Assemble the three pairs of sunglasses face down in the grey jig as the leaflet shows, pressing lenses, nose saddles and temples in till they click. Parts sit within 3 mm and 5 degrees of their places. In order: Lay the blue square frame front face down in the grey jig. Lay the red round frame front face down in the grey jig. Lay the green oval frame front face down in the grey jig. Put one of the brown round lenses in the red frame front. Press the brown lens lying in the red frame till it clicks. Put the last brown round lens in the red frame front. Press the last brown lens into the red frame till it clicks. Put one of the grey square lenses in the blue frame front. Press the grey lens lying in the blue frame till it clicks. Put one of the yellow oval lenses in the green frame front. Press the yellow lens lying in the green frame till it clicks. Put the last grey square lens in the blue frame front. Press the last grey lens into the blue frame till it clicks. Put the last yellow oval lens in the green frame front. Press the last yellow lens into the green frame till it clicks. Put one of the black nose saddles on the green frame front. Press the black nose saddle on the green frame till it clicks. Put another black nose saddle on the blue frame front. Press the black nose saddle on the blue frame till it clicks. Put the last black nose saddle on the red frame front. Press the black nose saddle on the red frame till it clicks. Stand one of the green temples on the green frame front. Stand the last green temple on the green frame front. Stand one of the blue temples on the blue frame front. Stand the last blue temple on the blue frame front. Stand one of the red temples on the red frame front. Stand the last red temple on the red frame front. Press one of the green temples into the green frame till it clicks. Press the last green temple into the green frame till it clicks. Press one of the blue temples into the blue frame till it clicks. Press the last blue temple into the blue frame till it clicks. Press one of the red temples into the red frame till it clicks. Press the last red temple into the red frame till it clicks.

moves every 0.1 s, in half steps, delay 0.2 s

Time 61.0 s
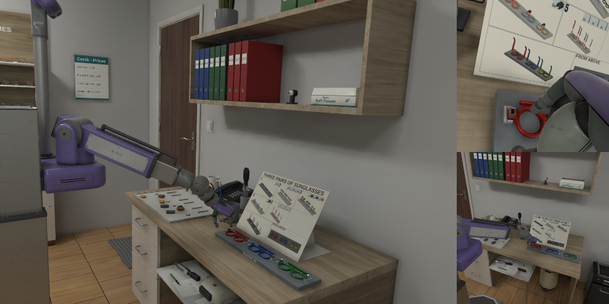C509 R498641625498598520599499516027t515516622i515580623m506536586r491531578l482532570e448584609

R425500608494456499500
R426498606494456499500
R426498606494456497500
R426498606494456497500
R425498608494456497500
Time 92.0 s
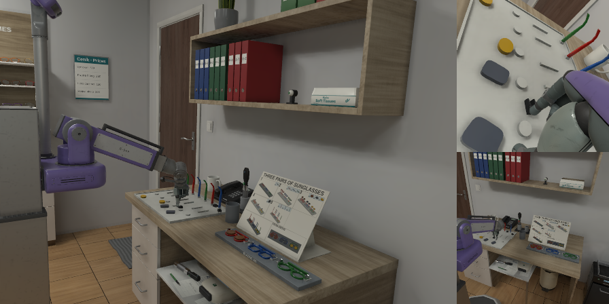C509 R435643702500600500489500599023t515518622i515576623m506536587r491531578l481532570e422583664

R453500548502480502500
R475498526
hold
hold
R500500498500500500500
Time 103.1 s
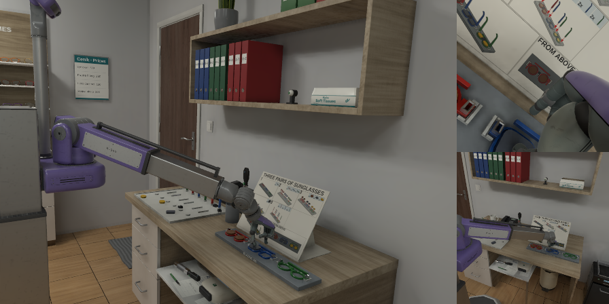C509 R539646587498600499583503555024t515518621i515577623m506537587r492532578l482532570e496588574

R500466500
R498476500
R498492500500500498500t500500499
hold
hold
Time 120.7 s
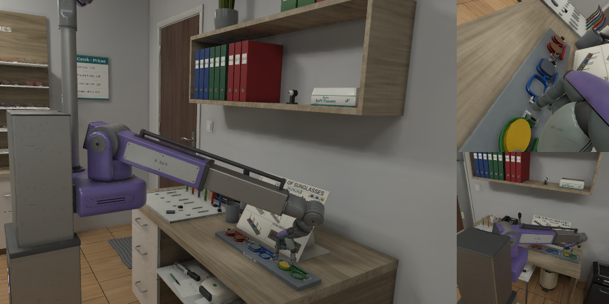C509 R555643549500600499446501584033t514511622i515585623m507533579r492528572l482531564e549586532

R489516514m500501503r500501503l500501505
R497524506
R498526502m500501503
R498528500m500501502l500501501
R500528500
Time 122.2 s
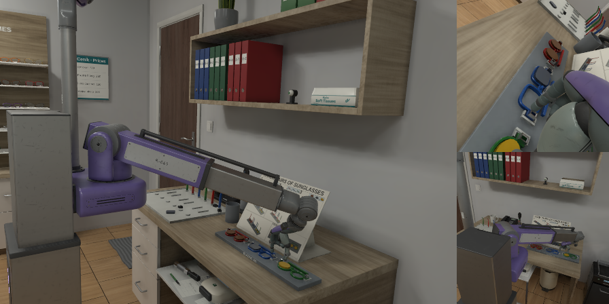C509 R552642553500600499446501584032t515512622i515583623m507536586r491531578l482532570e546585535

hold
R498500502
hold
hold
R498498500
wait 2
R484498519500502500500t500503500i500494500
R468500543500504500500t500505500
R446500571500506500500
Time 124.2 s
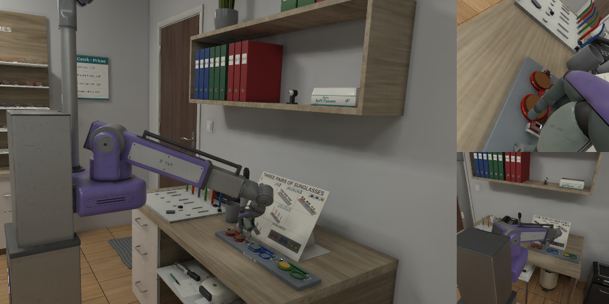C509 R518642596500600499458501591021t515519622i515574623m507536586r491531578l481532570e508583571

R420500595502510500500l501500500
R420500595502510500500
R420498595502510500500
R418498593502508500500
R420500593502508498500
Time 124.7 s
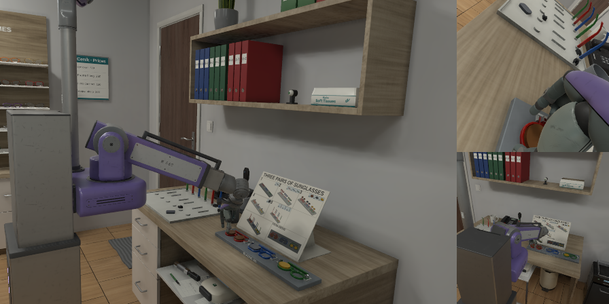C509 R499642619500600498465501594024t515518622i515576623m507537586r492531579l482532570e489582588

R420500595504510499500
R418500595504510501500
R418500593502510500500
R418500595502510500500
R420500595502510500500
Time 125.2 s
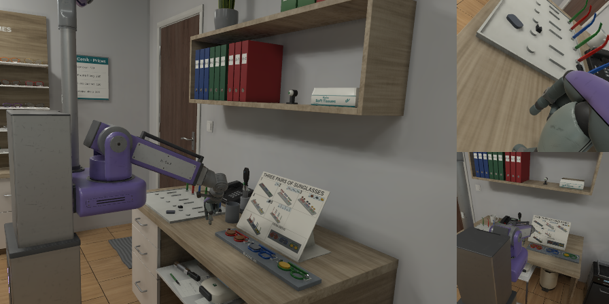C509 R479642642500600499473501596024t515518622i515576623m507537586r492531579l482532570e470582605

R418498595504510501500
R418498593504510501500
R416500592504510501500
R416500592502510500500
R416500590502510500500
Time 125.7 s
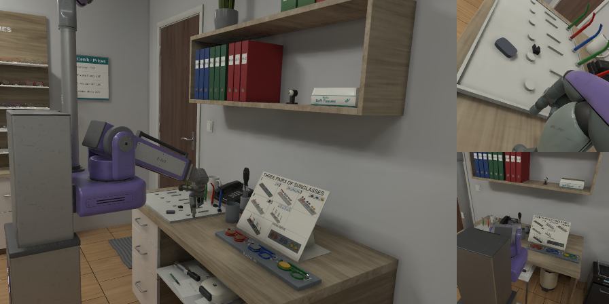C509 R459643665500600499481501598024t515518622i515576623m507537586r492531579l482532570e452582622

R417498588502510500500
R420498583502510500500
R435498567502508500500
R457498547504506501500
R477498524
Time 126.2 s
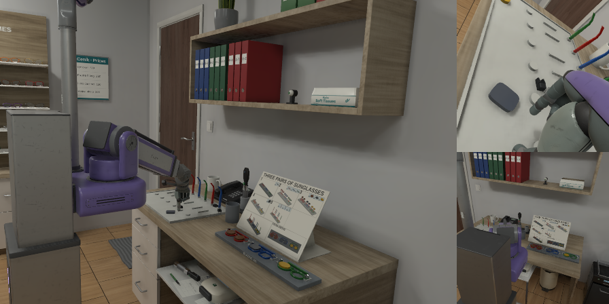C509 R439643686501600499489501599024t515518622i515576623m507537586r492531579l482532570e436583639

hold
hold
hold
hold
hold
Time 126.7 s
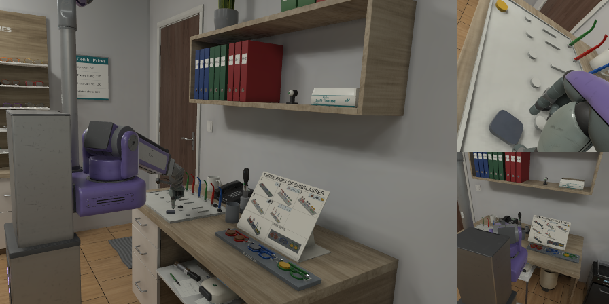C509 R435643691500600500491500600024t515518622i515576623m507537586r492531579l482532570e433583641

R502500498
R503500496
hold
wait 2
R490512500498500502500
R479528502
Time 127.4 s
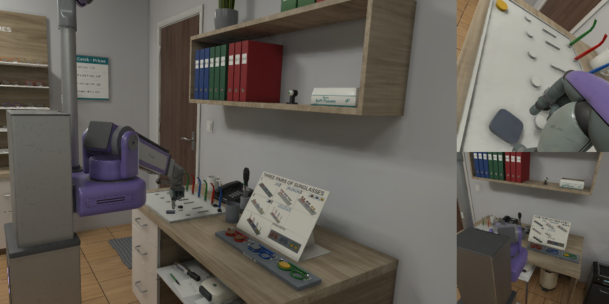C509 R435643691500600500491500600024t515518622i515576623m507537586r492531579l482532570e433583641

R479538502
R486538499
R494524499
hold
hold
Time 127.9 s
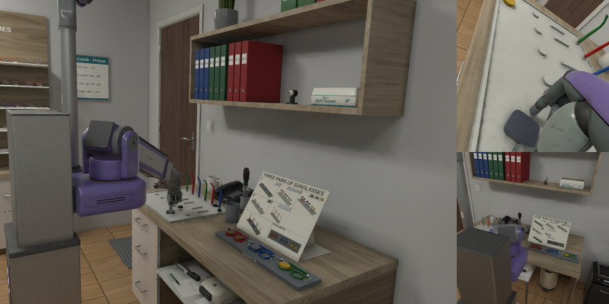C509 R431651691500600499491501600024t515518622i515576623m507537586r492531579l482532570e431589642

hold
Rt500504500i499497500
Rt500505500i499496500
Rt500505500i500496500
Rt500504500i500496500
Rt500504500i500496500
Rt500501500i500501500
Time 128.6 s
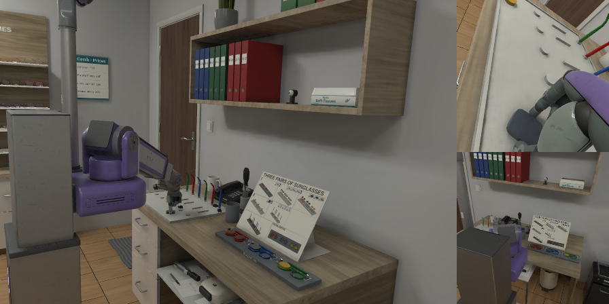C509 R431651691500600499491501600017t515523622i515572623m507537586r492531579l482532570e431590642

Rt501504499i501496500m500499500r500500499
Rt501508498i502491499m500498496r500499496l501499497
Rt501508498i501490499l502499496
Rt501510497i501489498m500498496r500499496
Rm500498496r500499496l502499496
Rm500498496r500499496l501499496
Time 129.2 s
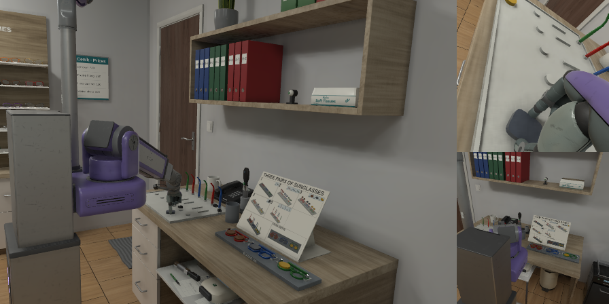C509 R431651691500600499491501600013t515524622i515571623m507535583r492530575l483531567e431590642

Ri501490499m500499496r500499496l501499496
R500496498t500510498m500499496r500499496l501500496
R503482496m500499496r500499496
R507468495m500499496r500499496l500500498
R514468490500504500500m500499496r500499496l500500498
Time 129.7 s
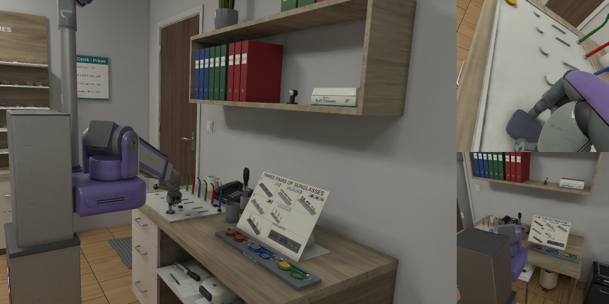C509 R431650691500600499491501600012t515524622i515570623m507532576r492529570l484530560e431589642

R527478485500506500500
R558484470500514500500t501511498m500500497r500500496l500501499
R588484455500520500500
R603484446500526500500
R608484445500526500500
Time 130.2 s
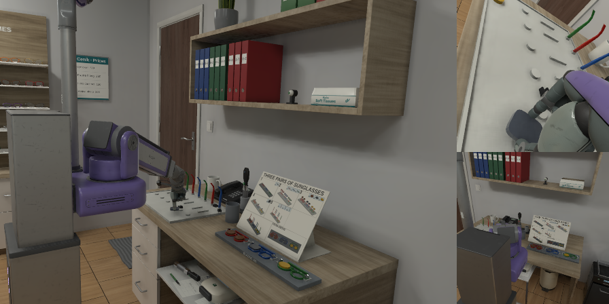C509 R442644686499600499499501600012t515524622i515570623m507532571r492528565l483531557e437584637

R608484443500526500500
R609484441498526500500
R607484438498524498500
R605484436498524498500
R600484431498522498500
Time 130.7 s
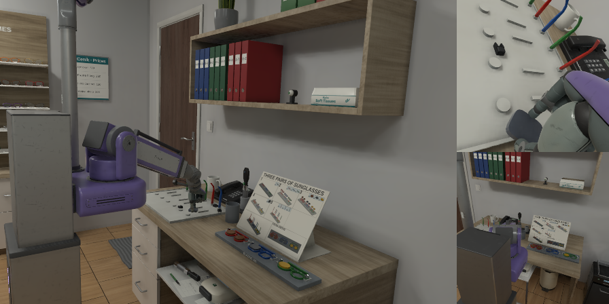C509 R467641672498600499520501598012t515525622i515570623m507532571r492528565l483531557e453581625

R599484425498522500500
R594484420498520500500
R591484415500518498500
R585484412500516498500
R584484410498516498500
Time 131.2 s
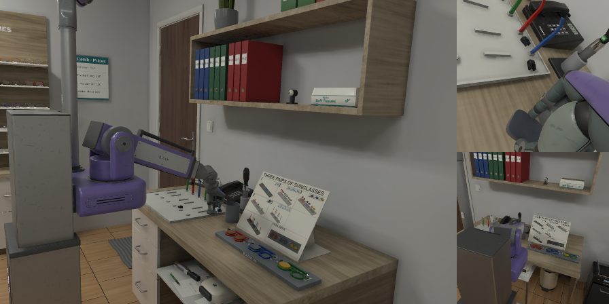C509 R491637654498600500537501593012t515525622i515570623m507532571r492528565l483531557e468578611

R582486407498516500500
R582486409498516500500
R580488407498516500500
R579488405498516498500
R573494400498518498500
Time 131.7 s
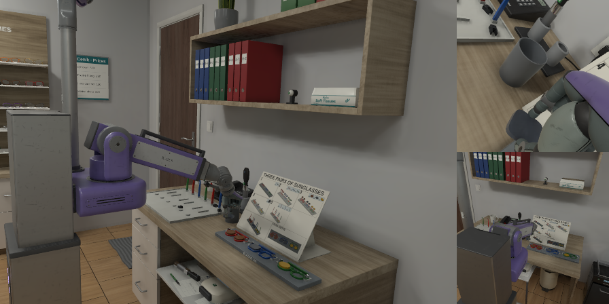C509 R510634633498600500549501587012t515525622i515570623m507532571r492528565l483531557e481575595

R570498397498518500500
R564504394498520500500
R560510393498522500500
R552516392498526500500
R549520389498526500500
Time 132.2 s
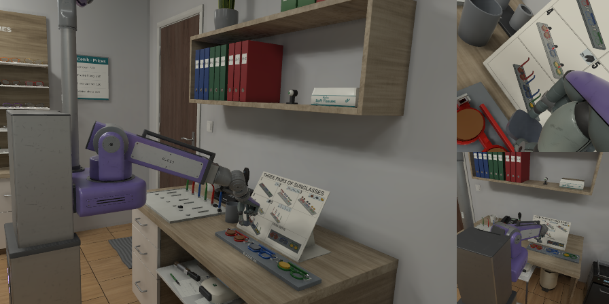C509 R527634608498600500562501578012t515525622i515570623m507532571r492528565l483531557e491576577

R545524386498526500500t502510497m500501499r500501498l501500500
R543526386498526500500
R543526390498528500500
R540524395498526500500
R532520414498520500500
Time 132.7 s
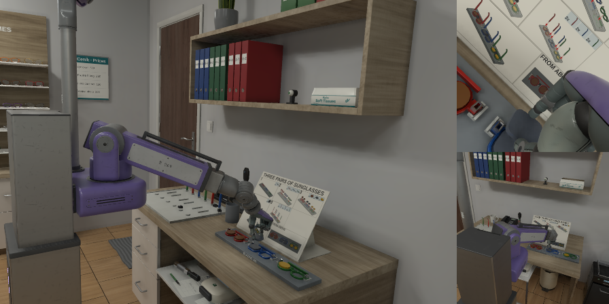C509 R538640581498600501578501563012t516525622i515570623m507533570r493529564l483531557e497580558

R523514439498514500500
R512508466498508500500
R504502487498504500500
hold
hold
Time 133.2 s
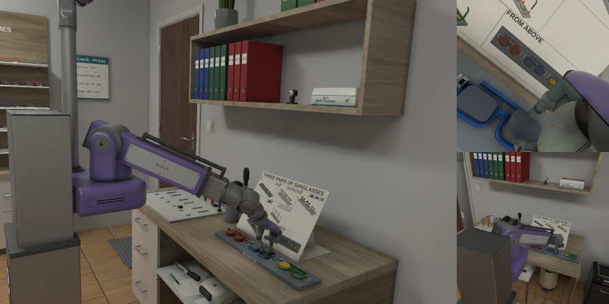C509 R543643568498600500584502554012t516525622i515570623m507533570r493529564l483531557e500583550

hold
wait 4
R498510502500498500500
R498520502500496500500
R498518502
hold
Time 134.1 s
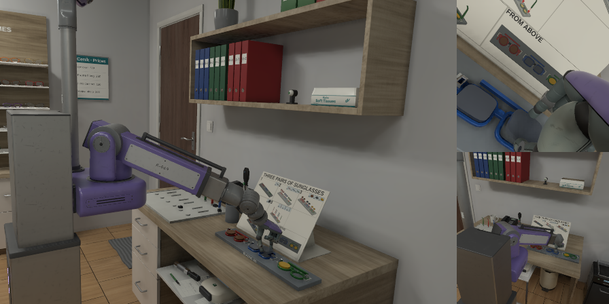C509 R543644568498600500584502555012t516525622i515570623m507533570r493529564l483531557e500585550

hold
hold
R500500500t500505499i501495499
R500502500t500499500i500499500r500500501
Ri500501500r500500501
R498502500r500500499
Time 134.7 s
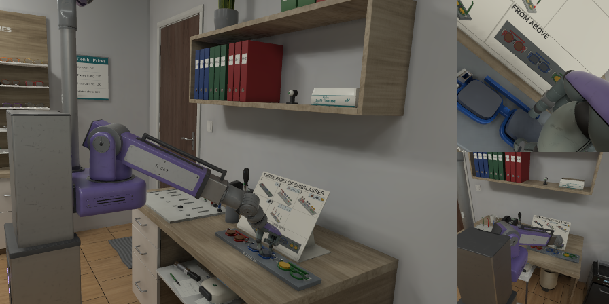C509 R543646569498600500583502555013t516524622i515571623m507533570r493529565l483531557e500586550

Rt500499500i500501500r500500499
R500496500i500501500
R502488500t500495500i500505500m500500501r499500500l500500501
R504482503t500494500i500506500m500502505r499500504l499500506
R509482508t500496500i500504500m500501510r499501509l500499507
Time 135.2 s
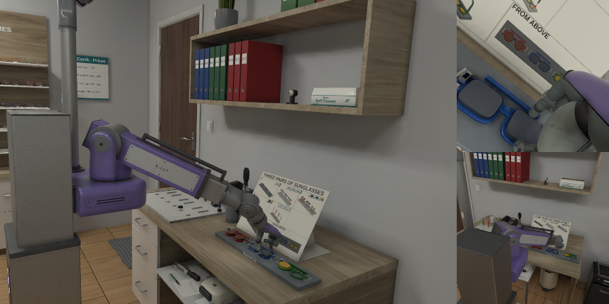C509 R543646569498600500583502555017t516521622i515574623m507533570r493529565l483531557e500585550

R516488513m499502512l500501508
R523496518r500502506
R527502519m499502504r500502504l500501503
R520510514i500499500m500501503l500501502
R511518508m500501503r499501502l500501505
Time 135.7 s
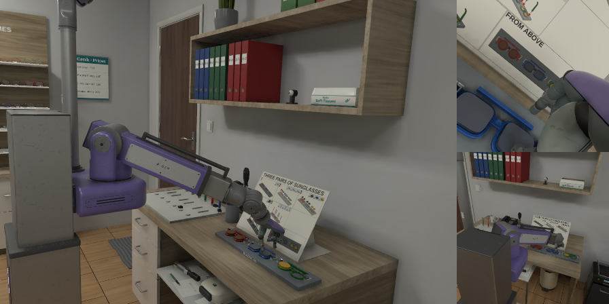C509 R547644572497600500583502555024t515517622i515578623m506535583r492531576l483531566e504584553

R502524502
R500526500l500501502
R500528500t500501500l500501501
Rm500500501
hold
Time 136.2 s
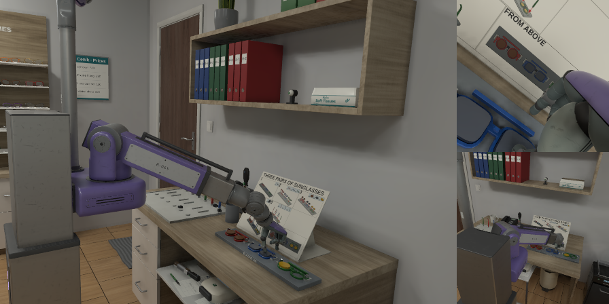C509 R548646573496600499583503555024t515518621i515577623m506536586r491532578l482532570e506586554

R502518502t500500502l500500501
R502494502t499499502
R502470502
R502468500
hold
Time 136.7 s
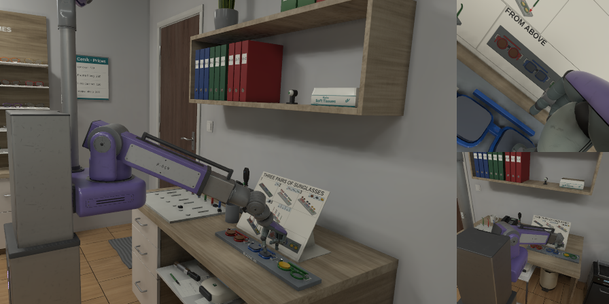C509 R548644573496600499583504555024t515517622i515577623m506536587r491532578l482532570e506584554

R500494500
hold
hold
R482498521500492500500t501495500i500505500
R463496546500484500500
R444496575500476498500
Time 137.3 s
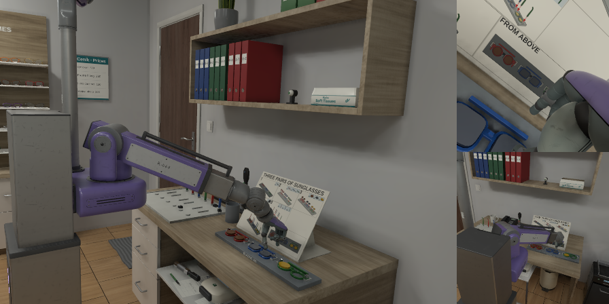C509 R548642573498600500583502556025t515517623i515578623m506536587r491532578l482532570e505582554

R432496591500472498500
R425496598500468500500
R422494602502466500500
R420494601502466500500
R422496602502466500500
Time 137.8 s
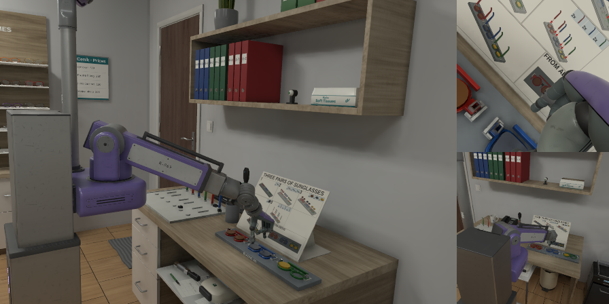C509 R534641593499600499569502572031t515513623i515582623m506536587r491532578l482532570e494581568

R422496602502466500500
R422496602502466502500
R420496601502468502500
R420496601502470500500
R419496599502472500500
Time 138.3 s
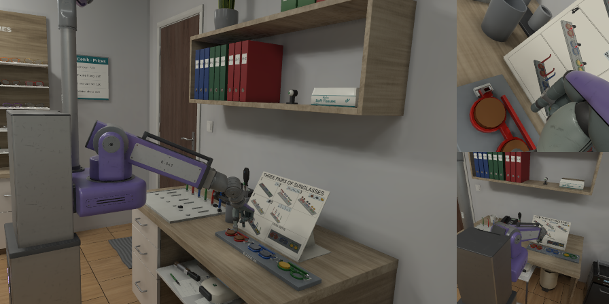C509 R515640617499600498546502589031t515513623i515582623m506536587r491532578l482532570e483580585

R419498597502472500500
R417498597502474500500
R415500596504476501500
R414500594504480503500
R414500592502480502500
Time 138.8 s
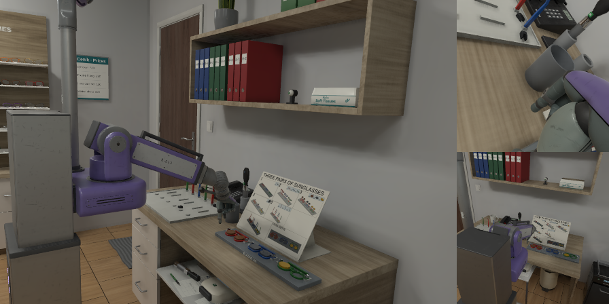C509 R495640642500600498525502597031t515513623i515582623m506536587r491532578l482532570e472580603

R412500592502482502500
R412500592502482500500
R412500592502484500500
R412500592502482500500
R412502590502484502500
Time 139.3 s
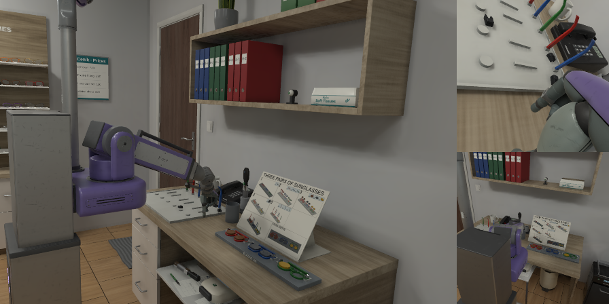C509 R474640664500600499509501600031t515513623i515582623m506536587r491532578l482532570e459580621

R412502590502484502500
R412502592502484502500
R412500592504484503500
R412500592504484501500
R410500591502484500500
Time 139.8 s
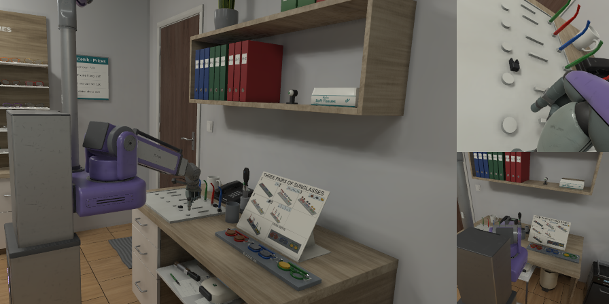C509 R453641686500600498496502600031t515513623i515582623m506536587r491532578l482532570e446581640

R410500593502484500500
R410502591502484502500
R410502591502484502500
R410502591502484502500
R412500592502484500500
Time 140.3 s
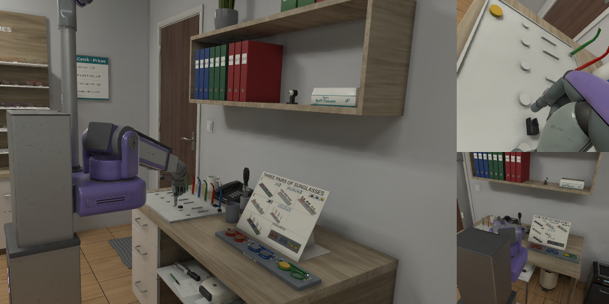C509 R431642708501600499482501598031t515513623i515582623m506536587r491532578l482532570e431583662

R412500592502484500500
R412500592502484502500
R412500592502484502500
R410500591502484502500
R410500593502484500500
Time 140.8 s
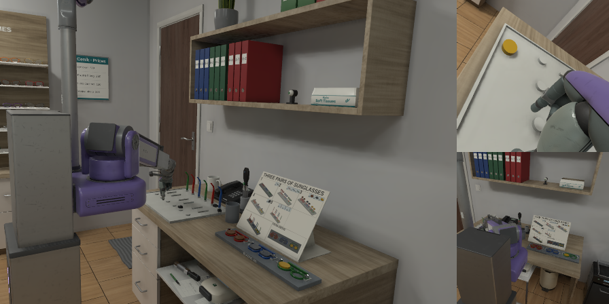C509 R409642731500600499469501595031t515513623i515582623m506536587r491532578l482532570e417584684

R412500594502484500500
R415500588502484500500
R430500573502486502500
R447498553502490502500
R474496530
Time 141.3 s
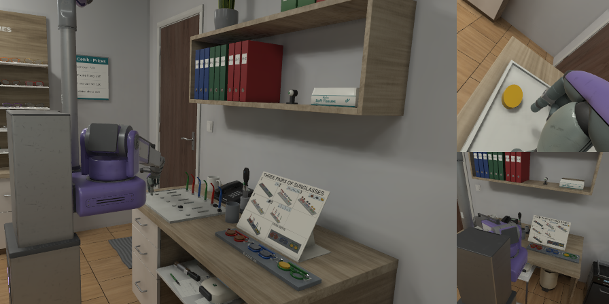C509 R388643752501600499456501590031t515513623i515582623m506536587r491532578l482532570e402586707

hold
R500498500502500500500
R500498498
hold
hold
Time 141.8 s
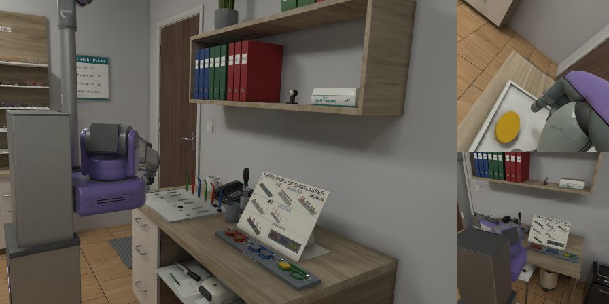C509 R383643758500600500454500589031t515513623i515582623m506536587r491532578l482532570e400586710

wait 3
R491512496
R483528495500502500500
R481538494
R487536496500502500500
R494524497
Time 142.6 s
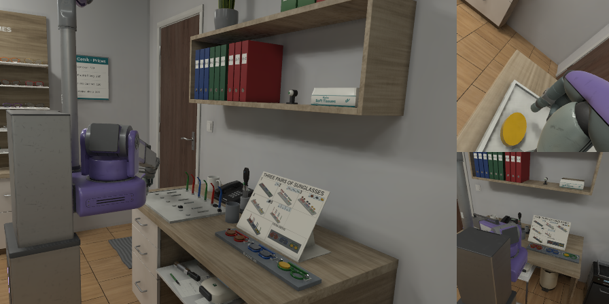C509 R381647758500600500454500589031t515513623i515582623m506536587r491532578l482532570e397590710

hold
hold
hold
Rt500506500i500499500
Rt500507500i500498500
hold
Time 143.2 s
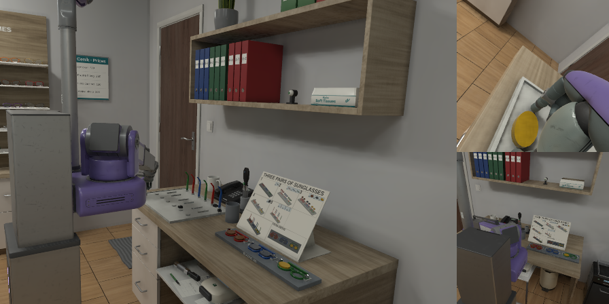C509 R380651757500600500455500589030t516514623i515582623m506536587r491532578l482532570e397593710

R500498498t499501500i499497500
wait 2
Rt500501500i500503500
Ri500504500
Rt500502500
Rt500504500i500503500
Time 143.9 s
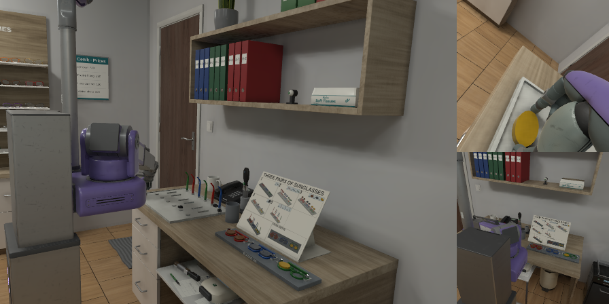C509 R380651757500600500455500589026t515518623i515582623m506536587r491532578l482532570e397593710

Rt500505499
Rt500505499
hold
hold
hold
Rt500502500
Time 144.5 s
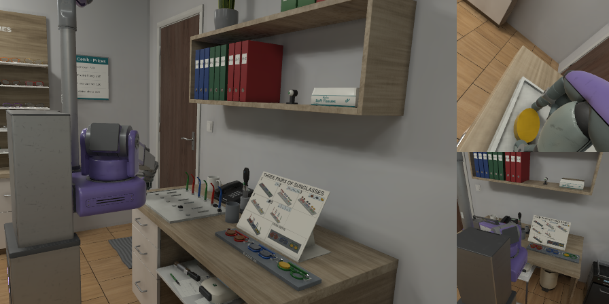C509 R380651757500600500455500589022t515524622i515585623m506536587r491532578l482532570e397593710

hold
Rt500498500
Rt500502499i500494500m500500498r500499498l501500500
Rt501507498i501490500m500498496r500499496l501499496
Rm500498496l502499496
Rt501510498i501491500m500498496r500499496l502499496
Ri500491500m500498496r500499496l502500496
Rt500510498m500499496r500499496l501499496
